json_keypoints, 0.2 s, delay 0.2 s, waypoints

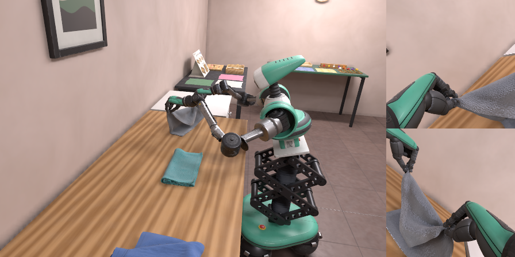R 600 -126 961, 46 5 -89, 88 8 46, 0, tips 15 36 126, 25 48 125, 4 50 125, -10 43 56, -22 42 51. L 707 117 984, 54 -15 -83, -79 24 -56, 0, tips 15 -36 125, 25 -50 125, 2 -47 125, -10 -43 56, -22 -42 51. Base. Camera 261 1647 1540, 18 -90 -39, -98 -21 3
{"right": {"points": [544.6, -132.5, 1067.0, 591.1, -126.9, 956.1, 608.8, -125.2, 965.4], "thumb": [14.7, 36.4, 126.0], "index": [24.9, 48.2, 125.0], "middle": [4.3, 50.4, 125.2], "ring": [-10.1, 42.7, 55.6], "little": [-22.0, 42.0, 50.9]}, "left": {"points": [642.4, 134.7, 1083.3, 699.0, 119.0, 978.1, 714.9, 114.2, 989.3], "thumb": [15.0, -36.4, 125.2], "index": [24.6, -49.6, 125.4], "middle": [2.3, -46.9, 124.5], "ring": [-10.0, -43.3, 55.9], "little": [-21.9, -42.1, 51.1]}, "base": [0.0, 0.0, 0.000]}

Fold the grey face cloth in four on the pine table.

{"right": {"points": [566.8, -143.5, 1056.7, 613.8, -137.5, 946.0, 631.4, -135.7, 955.4], "thumb": [17.3, 63.0, 115.9], "index": [20.9, 39.5, 121.6], "middle": [4.9, 41.3, 120.3], "ring": [-9.7, 41.1, 56.5], "little": [-21.6, 42.0, 50.9]}, "left": {"points": [666.6, 118.7, 1068.6, 722.6, 103.5, 963.2, 738.6, 98.8, 974.2], "thumb": [17.6, -60.4, 115.4], "index": [21.0, -39.9, 121.2], "middle": [4.7, -38.6, 119.7], "ring": [-9.8, -43.6, 55.4], "little": [-21.3, -41.3, 52.0]}, "base": [-0.4, -0.1, 0.000]}
